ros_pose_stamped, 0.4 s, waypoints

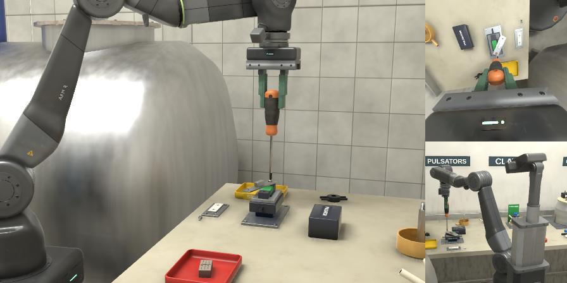R 592 213 253, 0 -1 -100, -97 23 0, 31. Camera 661 -903 367, -18 97 -18, 98 18 0
pose: {position: {x: 0.5917, y: 0.2126, z: 0.2526}, orientation: {x: 0.620, y: -0.785, z: 0.002, w: 0.001}}
gripper: {position: 0.0309}

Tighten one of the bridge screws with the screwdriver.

pose: {position: {x: 0.5900, y: 0.2132, z: 0.2525}, orientation: {x: 0.905, y: -0.426, z: 0.002, w: 0.001}}
gripper: {position: 0.0153}
